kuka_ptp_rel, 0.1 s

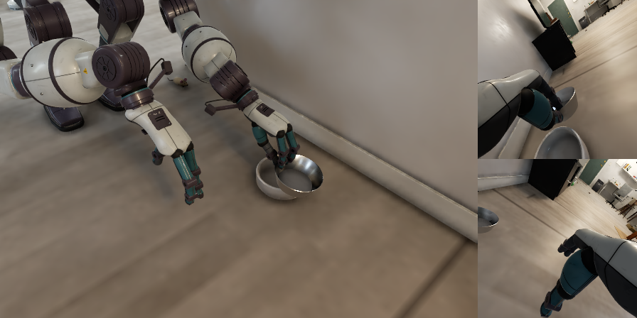R joints 57 12 -21 105 1 -75 24, 789 -106 258, 0 0 -100, 100 0 0, 119, tips 21 -14 152, 30 130 154, 6 130 155. L joints 50 13 -19 93 -26 -44 48, 824 194 155, 34 8 -94, -92 -20 -34, 0, tips 21 -48 152, 30 -66 154, 5 -67 154. Torso joints 24. Camera 1333 -415 827, -56 51 -65, 66 75 2

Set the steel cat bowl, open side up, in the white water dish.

L: PTP_REL {A1 -2.45, A2 0.13, A3 1.16, A4 2.22, A5 -0.85, A6 -0.42, A7 0.64}
